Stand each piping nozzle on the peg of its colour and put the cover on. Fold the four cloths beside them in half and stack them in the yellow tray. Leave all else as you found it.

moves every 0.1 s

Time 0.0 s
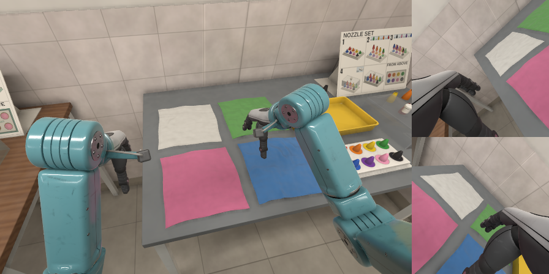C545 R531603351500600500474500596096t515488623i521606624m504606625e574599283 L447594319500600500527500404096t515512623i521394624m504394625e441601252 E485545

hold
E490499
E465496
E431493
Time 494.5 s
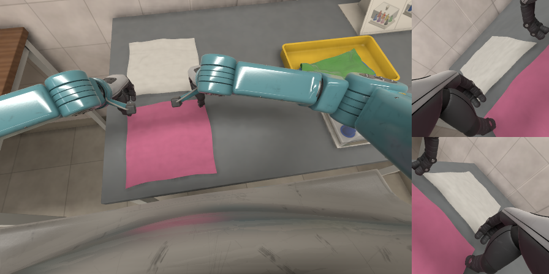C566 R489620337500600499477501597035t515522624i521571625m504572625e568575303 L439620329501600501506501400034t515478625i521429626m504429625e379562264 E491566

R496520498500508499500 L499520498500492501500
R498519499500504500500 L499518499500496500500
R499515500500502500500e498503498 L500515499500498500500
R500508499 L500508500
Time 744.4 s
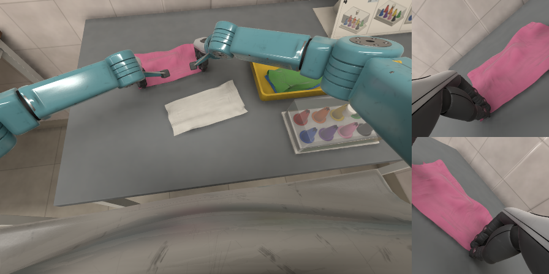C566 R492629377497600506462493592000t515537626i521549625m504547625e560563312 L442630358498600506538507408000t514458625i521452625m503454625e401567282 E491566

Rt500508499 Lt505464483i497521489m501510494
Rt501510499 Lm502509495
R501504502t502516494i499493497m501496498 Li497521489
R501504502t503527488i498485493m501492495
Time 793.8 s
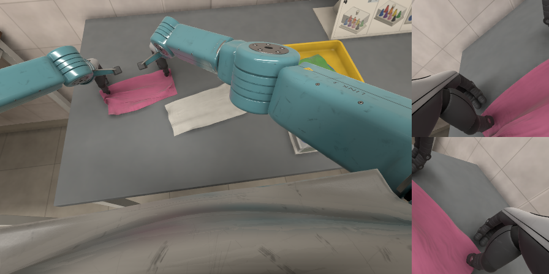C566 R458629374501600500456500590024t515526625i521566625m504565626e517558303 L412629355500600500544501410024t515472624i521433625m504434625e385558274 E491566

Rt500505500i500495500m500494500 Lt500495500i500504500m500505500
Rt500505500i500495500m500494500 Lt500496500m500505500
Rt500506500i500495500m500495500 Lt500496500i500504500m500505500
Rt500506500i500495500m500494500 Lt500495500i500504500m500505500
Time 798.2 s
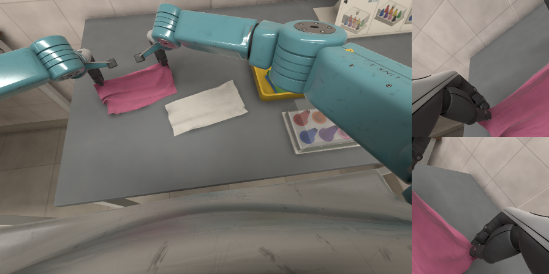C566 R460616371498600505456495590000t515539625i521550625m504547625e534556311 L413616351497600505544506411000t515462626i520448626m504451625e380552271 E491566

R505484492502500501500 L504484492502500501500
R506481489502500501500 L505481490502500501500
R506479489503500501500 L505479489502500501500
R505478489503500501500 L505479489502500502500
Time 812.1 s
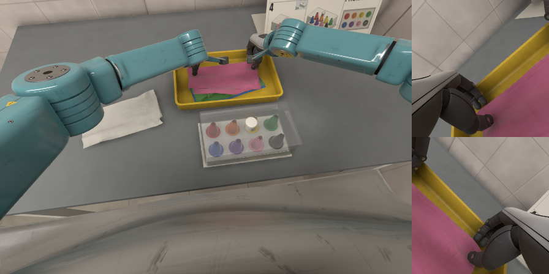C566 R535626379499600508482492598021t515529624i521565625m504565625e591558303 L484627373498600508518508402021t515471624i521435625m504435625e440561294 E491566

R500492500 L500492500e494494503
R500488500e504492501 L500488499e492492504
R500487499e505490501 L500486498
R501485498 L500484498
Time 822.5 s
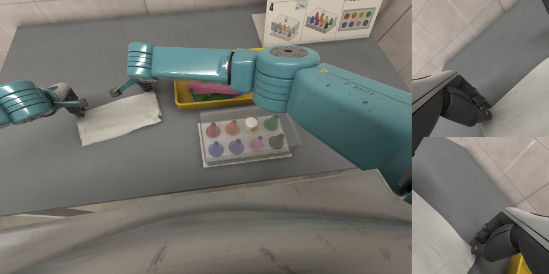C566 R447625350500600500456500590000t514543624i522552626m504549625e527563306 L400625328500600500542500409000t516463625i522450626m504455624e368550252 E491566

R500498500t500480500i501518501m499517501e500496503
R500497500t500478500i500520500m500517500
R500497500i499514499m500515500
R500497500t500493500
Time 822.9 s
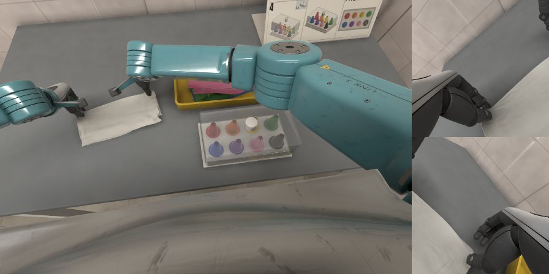C566 R447624350500600500456500590032t514523624i522571626m504568625e527561307 L400625328500600500542500409000t516463625i522450626m504455624e368550252 E491566

R500497500
R500498500t501500501m501501500
hold
R500499500
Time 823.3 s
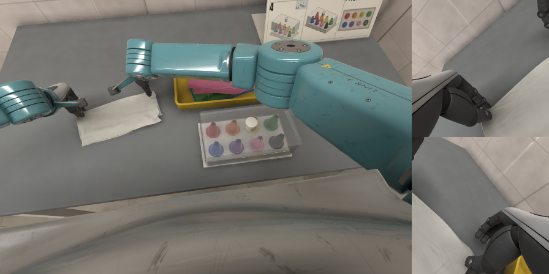C566 R447623350500600500456500590037t515521625i521573626m504573626e528561307 L400625328500600500542500409000t516463625i522450626m504455624e368550252 E491566

hold
hold
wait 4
R500502499499500499500t500498500i500502500m500502500
R500505497
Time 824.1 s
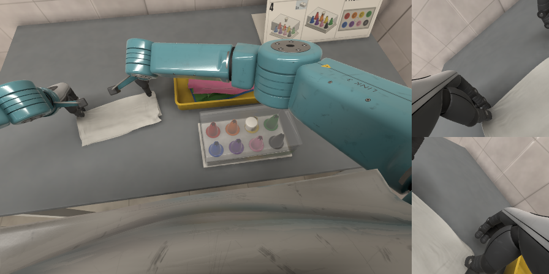C566 R447623350500600499456501590037t515521625i521573626m504573626e527561307 L400625328500600500542500409000t516463625i522450626m504455624e368550252 E491566

R501507496498500499500
R501509496497500499500
R501510497
R500509498
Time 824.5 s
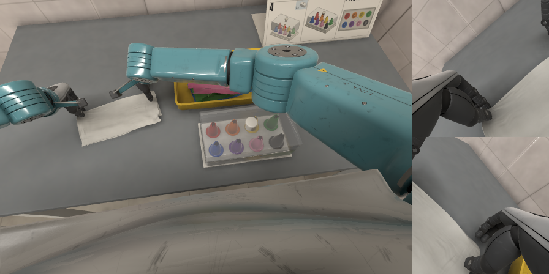C566 R448627348502600496456504589041t515519625i521575626m504575626e527562306 L400625328500600500542500409000t516463625i522450626m504455624e368550252 E491566

R500507499
R500504500
hold
R500501500
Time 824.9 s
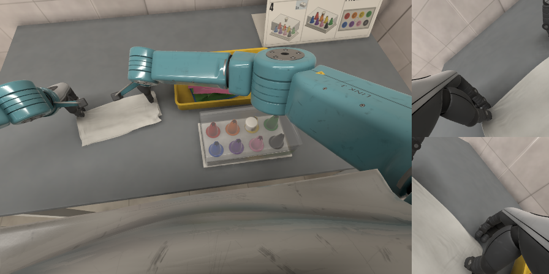C566 R448629348502600496456504590041t515519625i521575626m504575626e526563305 L400625328500600500542500409000t516463625i522450626m504455624e368550252 E491566

hold
R500500500
hold
R500501500
R500503500
R500504500
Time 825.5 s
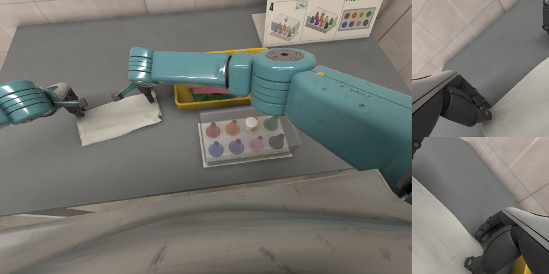C566 R448629348502600496456504590041t515519625i521575626m504575626e526563305 L400625328500600500542500409000t516463625i522450626m504455624e368550252 E491566

R500504499
hold
hold
Rm499501500
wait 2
Rt501506500i500495500m500495500
hold
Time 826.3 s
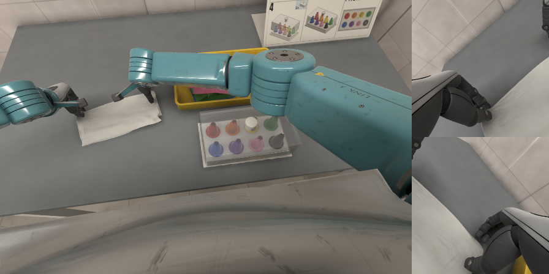C566 R447629348501600497456503590041t515519625i521574625m504575625e526564305 L400625328500600500542500409000t516463625i522450626m504455624e368550252 E491566

Ri500495500
Rt500506500i500494500m500495500
R501503499t500506500i500493500m500495500
Rt500506499m500495500
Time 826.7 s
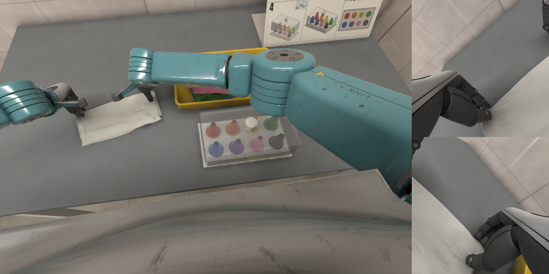C566 R447629348501600497456503590030t515524625i521572626m504567625e526564305 L400625328500600500542500409000t516463625i522450626m504455624e368550252 E491566

Rt500506499i500492499m500495500
Rt500506499i500491499m500495500
Rt500504500m500495500
Rt500503500i500493500m500495500
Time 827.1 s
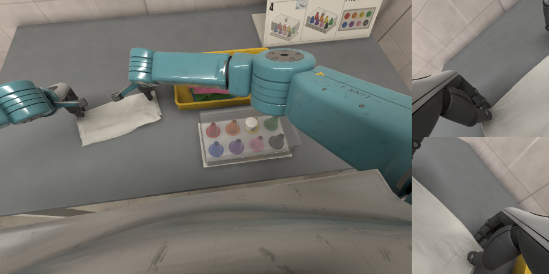C566 R448629348501600497456503589019t515529624i521563626m504562626e526564305 L400625328500600500542500409000t516463625i522450626m504455624e368550252 E491566

R501504499t500504500i500494500m500499500
Rt500505500i500494500
Rt500506500i500493500
R501504499t500507500i500491499
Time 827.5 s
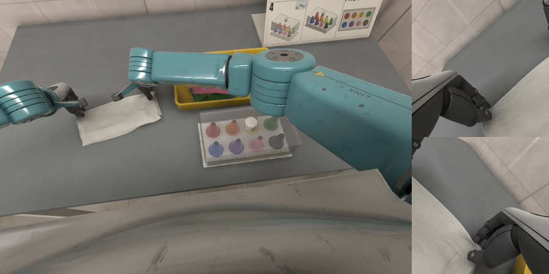C566 R447629348501600497455503589014t515532625i521560627m504562626e526564305 L400625328500600500542500409000t516463625i522450626m504455624e368550252 E491566

Rt500507500i500490499
Rt500507500i500489498
R501504499t500508499i500490498
Rt501505498i499494498m500498499
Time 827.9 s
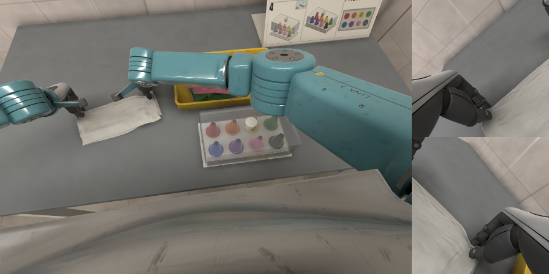C566 R447629348501600496455504589006t514536626i522552626m504562626e526564305 L400625328500600500542500409000t516463625i522450626m504455624e368550252 E491566

Rt502516494i498488495m501494498
R501503500t504527488i497482492m501490496
Rt505534484i497477489m501489496
R501503500
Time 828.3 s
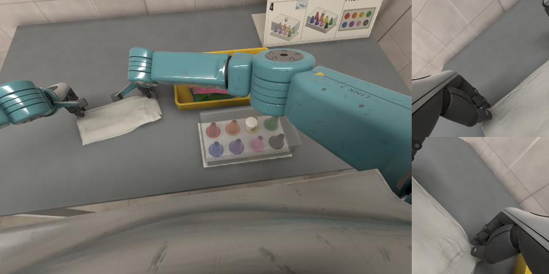C566 R447629348501600496455504589000t514540624i522551626m504556624e526564305 L400625328500600500542500409000t516463625i522450626m504455624e368550252 E491566

Rm500493497
R502504500
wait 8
R502501500 L500499500
R502498499501500500500 L500497499
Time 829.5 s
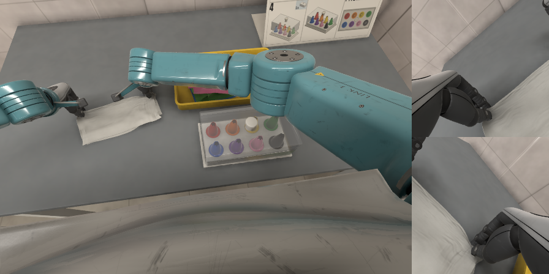C566 R447629348501600496455504589000t514541624i522550626m504555624e526564305 L400625328500600500542500409000t516463625i522450626m504455624e368550252 E491566

R503494499 L501494498501500500500
R503490498502501500500 L501492497
R502487498502501501500 L501492497501500501500
R502487498502500501500 L501492497
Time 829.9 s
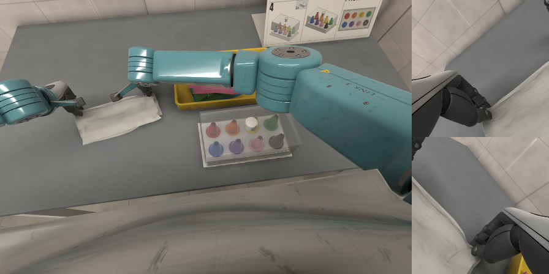C566 R448625347500600499456501590000t513541624i521550626m504554624e529563307 L400622327499600502542502409000t516463625i522450626m504455624e367549251 E491566

R502488499502500501500 L501492497501500500500
R502488499502500500500 L501492497501500500500
R501489498502500500500 L501493497
R502491498502500500500 L501494498501500501500
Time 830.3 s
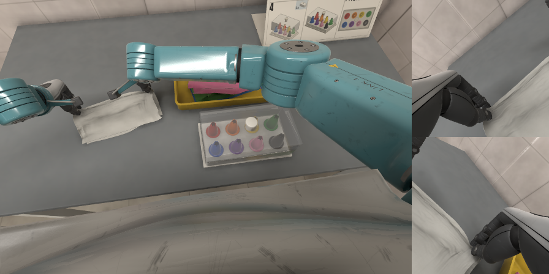C566 R449620346499600502456498590000t513541624i521550626m504554624e532562308 L401619326499600503542503409000t516463625i522450626m504455624e366548249 E491566

R502494499 L500496498
R501495500 L500497499
R500497500500500500500
hold
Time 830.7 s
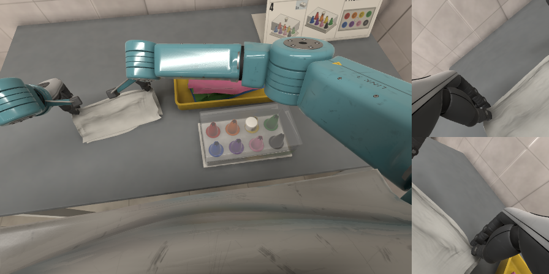C566 R449618346499600503456497590000t513541624i521550626m504555624e533561309 L401617326498600504542504409000t516463625i522450626m504455624e366547249 E491566

hold
R501495498501500501500 L501494497501500500500
R502488496502500501500 L502488495502500501500
R503481494503500501500e509492506 L502482493502500501500e496490494
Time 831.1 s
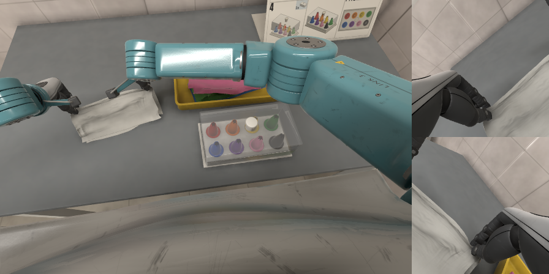C566 R449616345498600505456495590000t513541624i521550626m504555624e534561309 L402615325498600505542506409000t516463625i522450626m504455624e365546247 E491566

R504477492503500502500e510490507 L503478492503500501500
R504475492503500502500 L504475491503500502500
R504474493503500502500 L504475492503500502500
R502474494503500501500 L503475494503500501500
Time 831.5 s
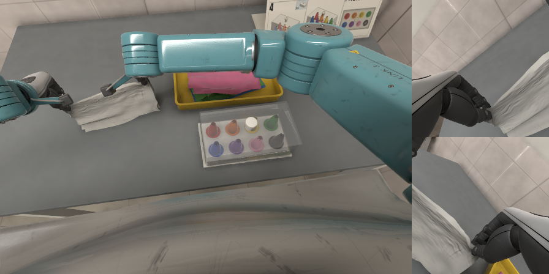C566 R451605342495599509456489589000t513541624i521550626m504554624e538557312 L403605321495599510542511410000t516463625i522450626m504455624e364542245 E491566

R501474496503500501500 L501474496503500501500
R500474498503500501500 L500474498503500502500
R501474500503500501500 L501474501
R505474502503500501500e506486506 L505476503502501501500
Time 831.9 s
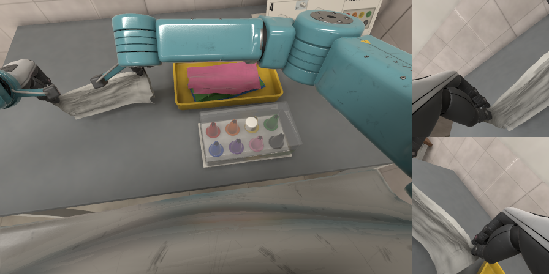C566 R451594341493599514456484589000t513541624i521550626m504554624e539553314 L403594321494599514542515410000t516463625i522450626m504455624e363539242 E491566

R510477504502500501500 L510478505503501501500
R516484505501502501500 L516484507502501501500
R522490505501503501500 L521490508500502501500
R525494505500503500500 L524495508500503500500e509501524
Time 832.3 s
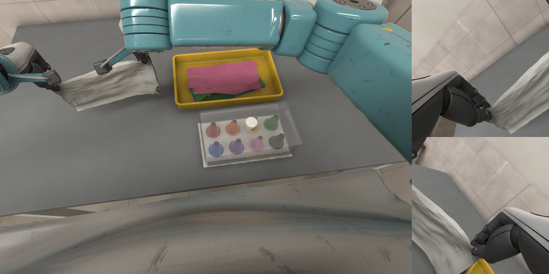C566 R458586343492598517458481589000t513541624i521550626m504555624e545550316 L410586323493598516539518410000t516463625i522450626m504455624e364539248 E491566

R526497505500503500500 L525497508500503500500e509501524
R526498504500504500500 L525498508500503500500e510502524
R527499504500504499500 L525498508500503500500
R527498505500503499500 L525498509500503500500
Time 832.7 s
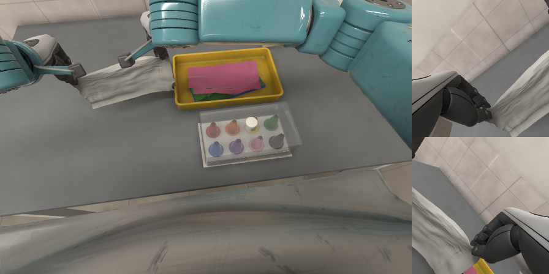C566 R469585345493598517463481591000t513542624i521550626m504555624e555550317 L420585327493598517535518408000t516463625i522450626m504455624e369540259 E491566

R526498505500503500500 L525498508500502500500
R526498505499503500500e523496499 L525498508500502500500
R526499505499503500500e523495498 L525498508500503500500
R526499505500503500500 L525499508500503500500
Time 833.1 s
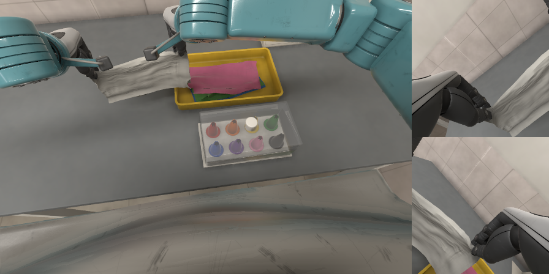C566 R480585347494598517467482593000t513542624i521550626m504555624e565549316 L431584330494598517532518407000t516463625i522450626m504455624e375542268 E491566

R526499504500503499500 L525499508500503500500
R527498504500503499500 L525498508
R526498505500503500500 L525498508500502500500
R526499504500503500500 L525499508500503500500e517500518
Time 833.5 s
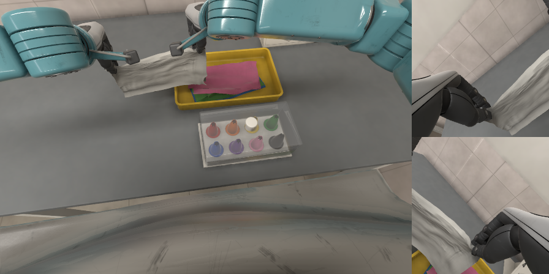C566 R491584349495598517471482594000t513542624i521550626m504555624e575549314 L442584334494598517529518406000t516463625i522450626m504455624e382543277 E491566

R526500503500503500500 L525500507500503500500e517499517
R527500503 L526500506500502500500e519500517
R527501502499502500500 L526500506500502499500e520501516
R527501502499502499500 L526501506500502499500
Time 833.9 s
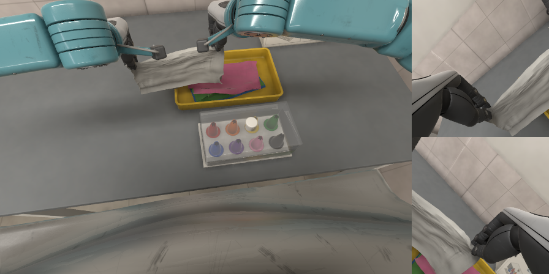C566 R503584350495598517474482595000t513542624i521550626m504555624e585548310 L453584337495598517526517405000t516463625i522450626m504455624e391543285 E491566

R527501502499502499500 L525502505500502500500
R526501502500502500500e524495488 L525501505500502500500
R527502501499502500500e524495487 L526501505499502500500
R527502501499502500500e522495487 L526502505499502500500
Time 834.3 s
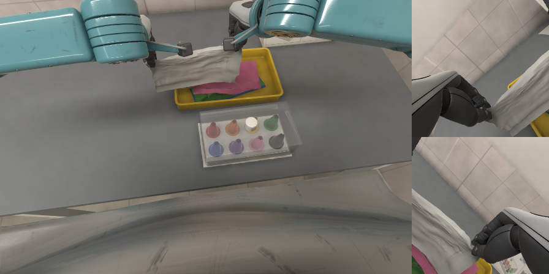C566 R514584351496599517477483596000t513542624i521550626m504555624e595546306 L464584339496599516523517404000t516463625i522450626m504455624e400544290 E491566

R527502502499502500500 L526502505500502500500
R526501502500502500500 L525501505500502500500
R526501501500502499500 L525501505500503500500
R527502501499502499500 L526502505
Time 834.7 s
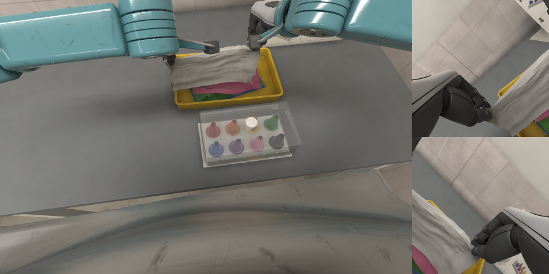C566 R524585352496599516479483596000t513542624i521550626m504555624e603545299 L474585341496599516520516403000t516463625i522450626m504455624e410545295 E491566

R527502502499502500500 L526502505499502499500e522498507
R524501502 L523501505499502499500
R520501501500501500500 L519500504
R515501501 L515501503500501500500
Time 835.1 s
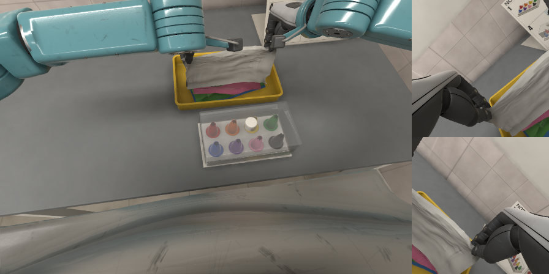C566 R535586352497599515481484597000t513542624i521550626m504555624e610543293 L484586343497599515518515403000t516463625i522450626m504455624e418545297 E491566

R511501501499501500500 L511501503500501500500
hold
R502500500 L501500500
hold
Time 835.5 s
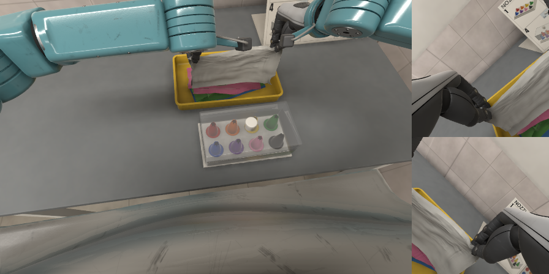C566 R539586352497599515482485597000t513542624i521550626m504555624e612543291 L488586344497599515517515403000t516463625i522450626m504455624e421545298 E491566

hold
hold
hold
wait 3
R500503500 L500503500
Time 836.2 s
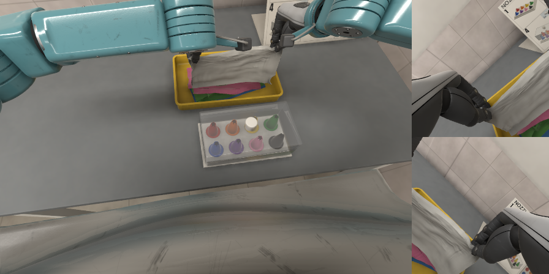C566 R539586352497599515482485597000t513542624i521550626m504555624e612543291 L488586344498599515517515403000t516463625i522450626m504455624e421545298 E491566

R500507500 L500507499
R500512500 L500512499499500500500
R500514500499500500500 L500514499
R500516499 L500516499498500500500
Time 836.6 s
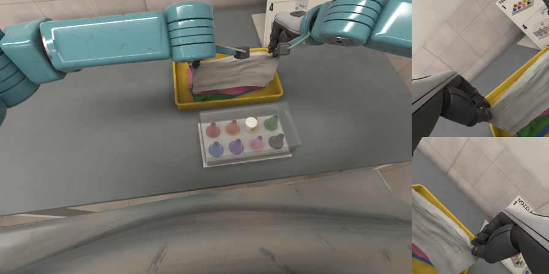C566 R539590352497599514482486597000t513542624i521550626m504555624e612544291 L488590344497599514517514402000t516463625i522450626m504455624e421547297 E491566

R500515499499500499500 L500516499
R500515500498500499500 L500515499499500500500
R500515500 L500515499499500499500
R500516500499501500500 L500515501498500499500e499504499
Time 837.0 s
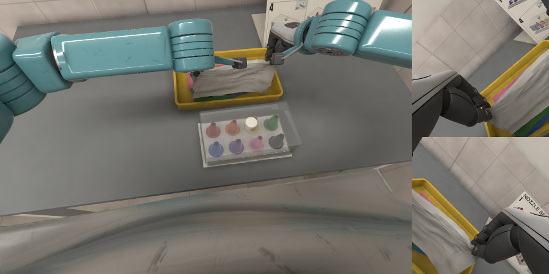C566 R539598352498599512482488598000t513542624i521550626m504555624e611547291 L488598343498599512517512402000t516463625i522450626m504455624e421551296 E491566

R500516501499501500500 L499515504
R500514504499500500500e497502503 L499514506
R500513506 L499514507
R499513507 L499513509
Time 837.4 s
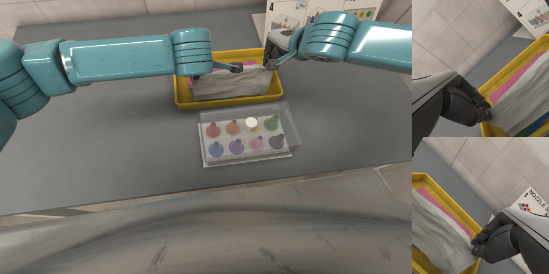C566 R539603353498599511482489598000t513542624i521550626m504555624e610548292 L488603345498599510517511402000t516463625i522450626m504455624e422553296 E491566

R499513508 L498511510
R499512510 L499511511
R499511511 L499511511499501500500
R499510511 L498510511
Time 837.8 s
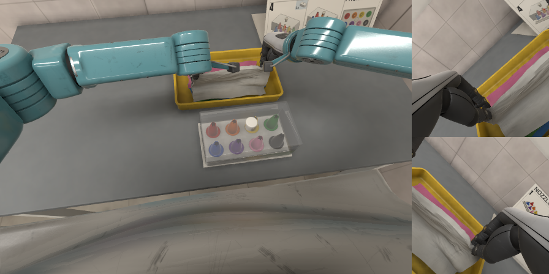C566 R538608357498599511482489598000t513542624i521550626m504555624e608551293 L487608350498599510517510402000t516463625i522450626m504455624e423555296 E491566

R498510511 L498510511
R498510511 L498510512
R499510512500500500500 L498510512
R499509512 L498509512
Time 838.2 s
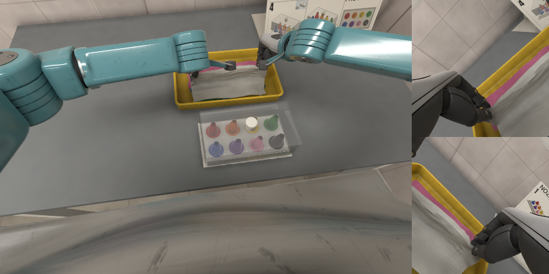C566 R538613363498599510482489598000t513542624i521550626m504555624e605553295 L486613356498600509516510402000t516463625i522450626m504455624e425556295 E491566

R498509512 L498509512
R498509512 L498510512
R499509512 L498510512
R499509512 L499509512e507500501
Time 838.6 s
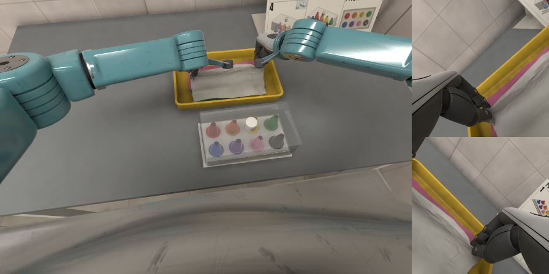C566 R537617368498599510482489598000t513542624i521550626m504555624e601555297 L485617361498600509516510402000t516463625i522450626m504455624e427558295 E491566

R499510512 L499509512e507499501
R498510512 L498509512
R498509512 L497510512
R498509512 L498509512
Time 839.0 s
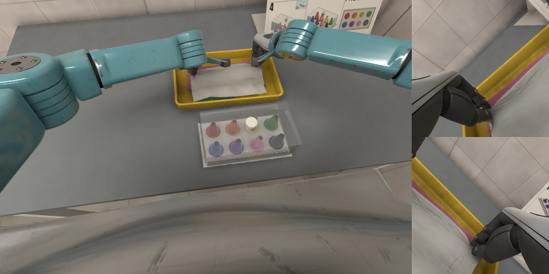C566 R536621373498599510482489598000t513542624i521550626m504555624e598557300 L485620365498600509516510402000t516463625i522450626m504455624e431558295 E491566

R499509511 L499509512
R499508510 L499509510
R499507509 L499508508
R499506506 L498506507
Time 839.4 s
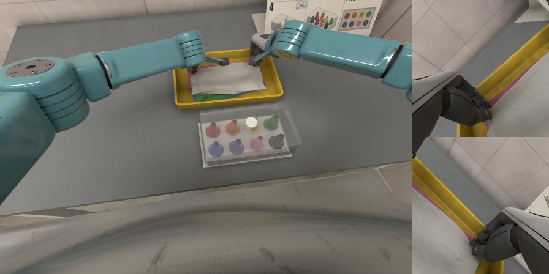C566 R535624377498599510482489598000t513542624i521550626m504555624e594559301 L484624370498600509516510402000t516463625i522450626m504455624e435559295 E491566

R500505504e496498503 L499504505
Re498497503
L500501501
R500501500
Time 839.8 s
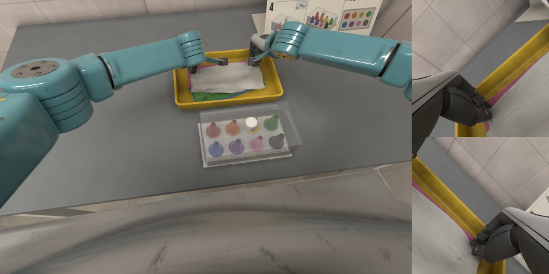C566 R535625378498599510482489598000t513542624i521550626m504555624e593558302 L484625371498600510516510402000t516463625i522450626m504455624e436560295 E491566

L500500500
Rt506529486
Rt505520491i498486493m500498498 Lt502475489i498515493m501501498
Rt503502498i500504500m500504501 Lt500493496i499495500m500489501
Rt502489501i499512500m500509502 Lt500506499i501488500m500482502
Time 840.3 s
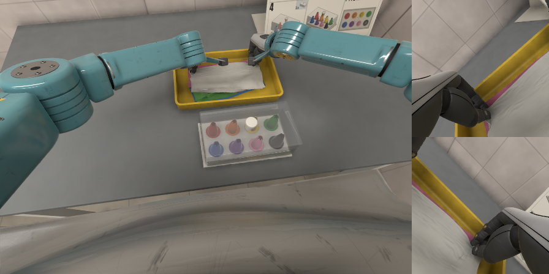C566 R535625378498599510482489598000t513542623i522551626m504556624e593558302 L484625371498600510516510402000t514462625i518448626m504452623e436560295 E491566

Rt503486501i499515499m500508501 Lt501510500i504486500m500483502
Rt502485502i499513499m500506501 Lt500512501i503488499m500489501
Rt500494500i500506500 Lt500506500i501495499m500496500
Rt500499500i500500501 Lt500501500i500499500
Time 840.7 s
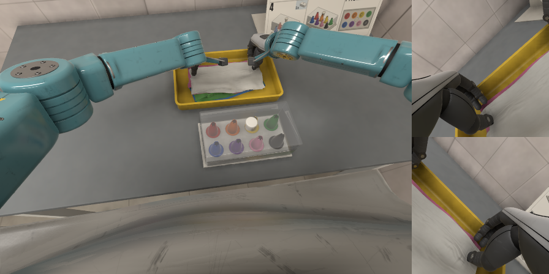C566 R535625378498599511482489598022t515529624i521566625m504564625e593558302 L484625371498600510516510402021t515471624i522435625m504435625e436560295 E491566

Li499501501
hold
hold
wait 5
R500497500 L500497500
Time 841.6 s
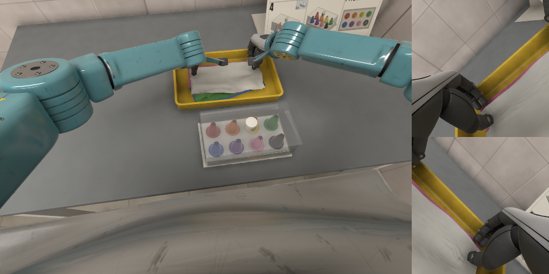C566 R535625378498599511482489598020t515529624i521564626m504565625e593558302 L484625371498600510516510402020t515471624i521436626m504435625e436560295 E491566

R500493500 L500493500
R500490500 L500490500
R500487500 L500488500
R500486500 L500486499
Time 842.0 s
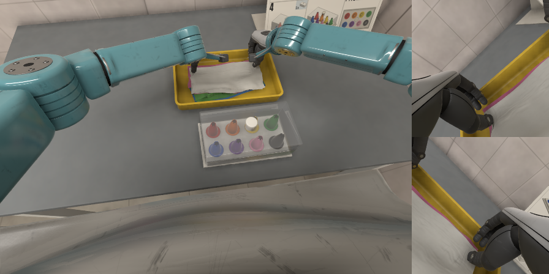C566 R535622378498599511482489598020t515529624i521564626m504565625e594557302 L484622371498600510516510402020t515471624i521436626m504435625e434558295 E491566

R500486499 L500486499
R500487498 L500487498
R501487498 L500487498
R501486499 L500486498e496491503
